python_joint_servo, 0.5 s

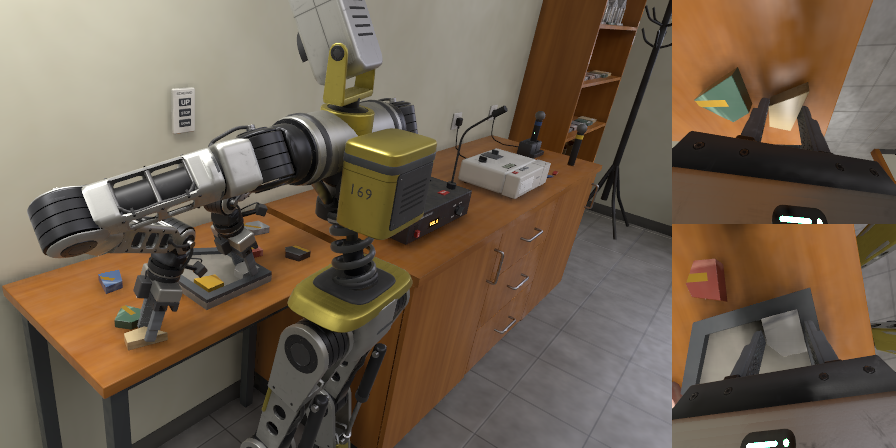R joints 70 -1 -107 93 -106 96 17, 290 -1 844, -4 -37 -93, -99 13 0, 53. L joints 61 68 -109 132 -142 79 -32, 259 304 827, 10 27 -96, -94 35 0, 39. Torso joints 474. Base. Camera -509 835 1502, 50 -76 -41, -80 -58 11
right.servo_j([1.218, -0.013, -1.876, 1.621, -1.845, 1.677, 0.289])
right.gripper.move(0.053)
left.servo_j([1.056, 1.189, -1.908, 2.296, -2.481, 1.384, -0.565])
left.gripper.move(0.039)
torso.move(0.474)
base.move(0.000, 0.000, 0.000)

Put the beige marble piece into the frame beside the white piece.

right.servo_j([1.238, -0.007, -1.857, 1.647, -1.826, 1.697, 0.300])
left.servo_j([1.093, 1.228, -1.881, 2.356, -2.436, 1.427, -0.587])
left.gripper.move(0.000)
